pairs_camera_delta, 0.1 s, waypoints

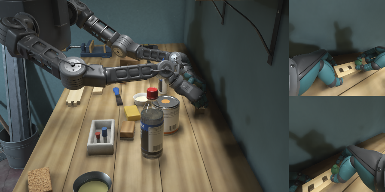R 236 33 1253, 41 59 70, 67 33 -67, 25, tips 15 19 125, 15 75 125, 7 43 74, -10 40 66. L 235 12 1350, -17 93 -32, -98 -14 11, 22, tips 16 -21 124, 16 -72 125, 6 -45 63, -10 -43 56. Camera 633, -1 -90 -44

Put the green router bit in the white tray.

R: position x=-2 y=-3 z=+1 rotation rx=-0.1 ry=+0.4 rz=+0.2 grip=-2 thumb thumb_x=+0 thumb_y=+4 thumb_z=+0 index index_x=+0 index_y=-3 index_z=+1 middle middle_x=+0 middle_y=+1 middle_z=-1 ring ring_x=+0 ring_y=+0 ring_z=+0 | L: position x=+1 y=-1 z=+0 rotation rx=+0.0 ry=+0.0 rz=-0.1 grip=-15 thumb thumb_x=+1 thumb_y=-16 thumb_z=-3 index index_x=+2 index_y=+17 index_z=-4 middle middle_x=+0 middle_y=+0 middle_z=+0 ring ring_x=+0 ring_y=+0 ring_z=+0
